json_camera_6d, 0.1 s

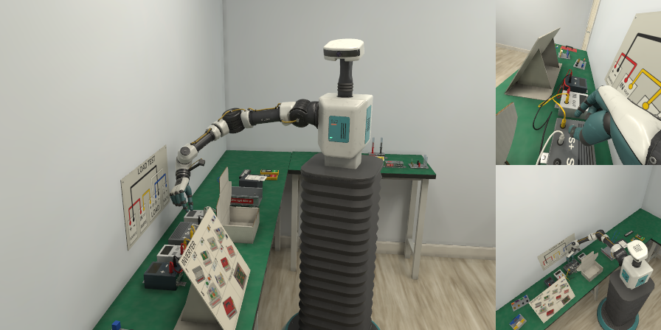R -250 184 1938, 33 94 -3, -40 11 -91, 9, tips 15 30 125, 15 64 126, 7 44 74, -10 40 67, -21 39 60. Base. Camera 920, -1 -96 -30
{"arm": {"position": [-0.250, 0.184, 1.938], "rotation": [0.855, -0.317, -0.411, -0.398, 0.108, -0.911], "gripper": 0.009, "thumb": [0.015, 0.030, 0.125], "index": [0.015, 0.064, 0.126], "middle": [0.007, 0.044, 0.074], "ring": [-0.010, 0.040, 0.067], "little": [-0.021, 0.039, 0.060]}, "base": [0.000, 0.000, 0.000]}

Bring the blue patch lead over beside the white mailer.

{"arm": {"position": [-0.250, 0.183, 1.938], "rotation": [0.855, -0.316, -0.411, -0.398, 0.108, -0.911], "gripper": 0.009, "thumb": [0.015, 0.030, 0.124], "index": [0.015, 0.063, 0.126], "middle": [0.006, 0.044, 0.075], "ring": [-0.010, 0.040, 0.067], "little": [-0.021, 0.039, 0.059]}, "base": [-0.032, -0.011, -0.012]}
